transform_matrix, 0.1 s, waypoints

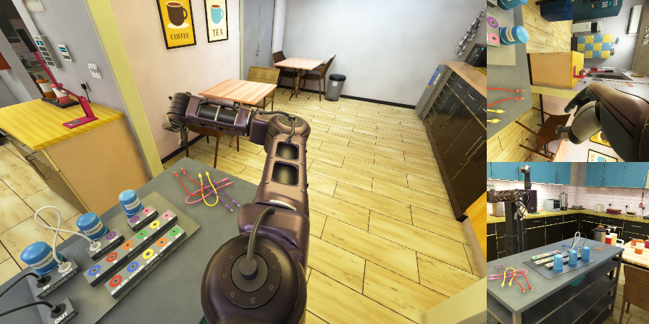R 402 -634 365, -3 -70 -71, 100 -4 0, 15, tips 12 20 104, 13 59 105, 5 36 62, -8 34 56, -18 33 50. Base. Head -78 37. Camera 67 -90 686, 16 -78 -60, -98 -20 0
matrix: 0.027 0.999 -0.027 0.402 0.709 -0.038 -0.704 -0.634 -0.705 0.000 -0.710 0.365; gripper: 0.015; thumb: 0.012 0.020 0.104; index: 0.013 0.059 0.105; middle: 0.005 0.036 0.062; ring: -0.008 0.034 0.056; little: -0.018 0.033 0.050
base: 0.000 0.000 0.000
head: -1.365 0.647

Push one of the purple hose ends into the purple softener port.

matrix: 0.135 0.983 -0.128 0.391 0.722 -0.186 -0.667 -0.633 -0.679 -0.002 -0.734 0.345; thumb: 0.012 0.021 0.104; index: 0.013 0.058 0.105; middle: 0.006 0.036 0.062; ring: -0.008 0.034 0.055; little: -0.017 0.034 0.049
head: -1.358 0.648
